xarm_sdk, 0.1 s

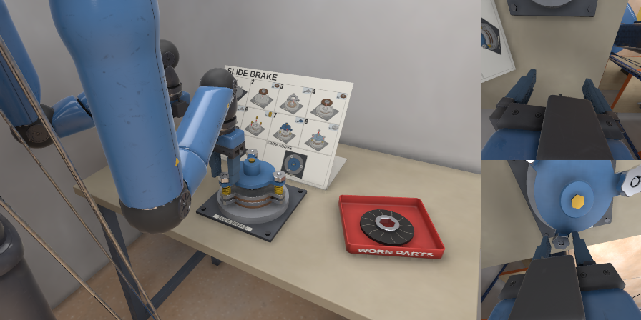R 369 -85 120, 0 0 -100, 5 -100 0, 45. L 385 103 155, 0 0 -100, -100 4 0, 94. Base. Camera -140 -574 586, 65 56 -52, 63 -77 -4
right.set_servo_cartesian([368.7, -84.6, 119.7, -180.0, 0.3, 2.7])
right.set_gripper_position(405)
left.set_servo_cartesian([384.7, 102.7, 155.3, -179.9, 0.0, -92.3])
left.set_gripper_position(850)
base.move(0.0, 0.0, 0.0)

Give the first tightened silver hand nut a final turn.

right.set_servo_cartesian([369.0, -84.4, 118.5, -179.9, 0.2, 2.5])
left.set_servo_cartesian([371.4, 122.9, 153.0, -179.9, 0.0, -74.8])
base.move(0.0, 0.2, 0.0)
